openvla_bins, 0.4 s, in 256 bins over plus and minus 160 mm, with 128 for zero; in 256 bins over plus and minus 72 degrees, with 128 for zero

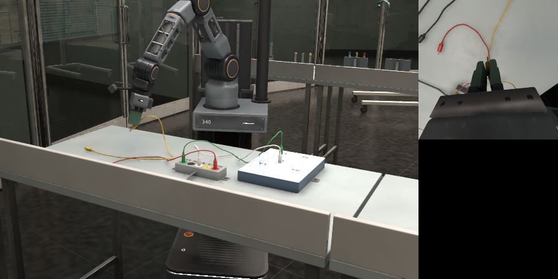R -271 -68 1777, -27 93 23, -22 -29 93, 10. Base. Camera 598, 1 -96 -29

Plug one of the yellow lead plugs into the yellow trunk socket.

203 144 75 138 115 97 0 128 128 128
